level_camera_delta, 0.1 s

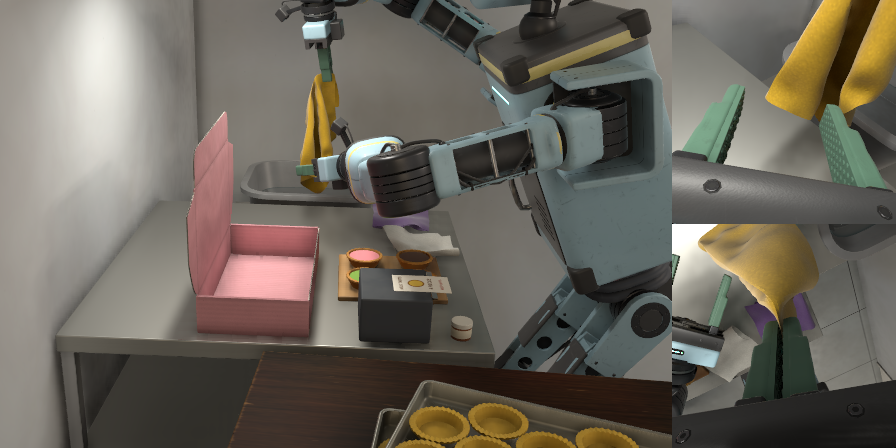R -10 265 1620, 16 98 15, 21 -18 96, 2. L -33 450 1546, -58 28 76, 80 1 60, 57. Base. Camera 580, 1 35 94, 100 -3 0

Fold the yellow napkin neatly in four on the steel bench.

R500500500500500500498 L498501503 B500500500
